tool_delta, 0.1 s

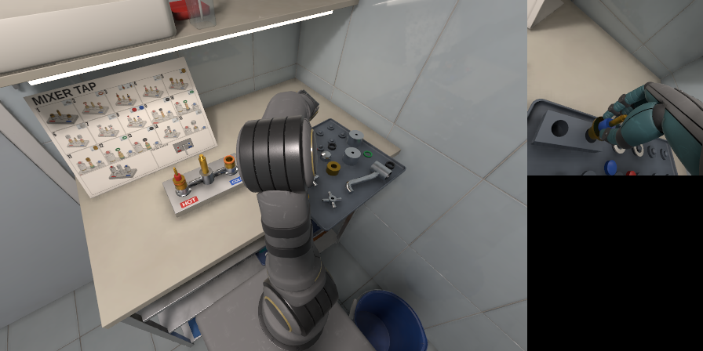R 58 512 587, 0 100 0, -18 0 98, 11, tips 12 28 105, 21 51 106, 5 51 105. Base. Head -34 50. Camera 592, 0 76 64, 100 0 0

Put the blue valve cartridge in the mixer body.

R534490469500500490489t502513496i498492497m500495498 B500500500 E499500
